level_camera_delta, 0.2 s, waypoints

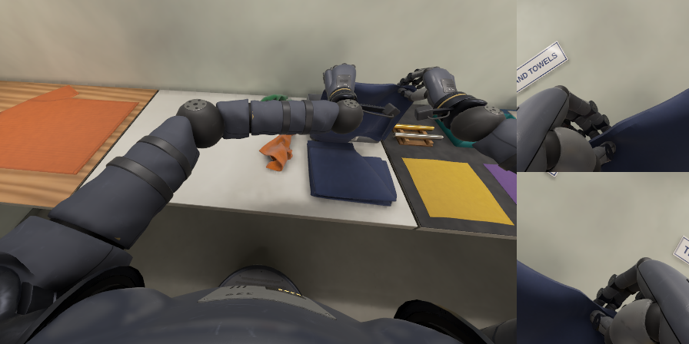R 442 282 513, -7 64 77, 6 -77 64, 0, tips 18 46 121, 22 62 126, 5 60 125, -13 54 120, -27 55 109. L 253 283 531, 21 63 74, -6 77 -64, 3, tips 17 -43 122, 22 -62 126, 4 -61 125, -12 -58 121, -28 -58 109. Base. Head 6 54. Camera 560, 0 81 58, 100 0 0

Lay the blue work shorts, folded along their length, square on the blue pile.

R498531473496501500499t501524487i498478491m500491495r501499500l500501500 L497531473496500501497t503473485i498521492m500509496r500501500l500499500
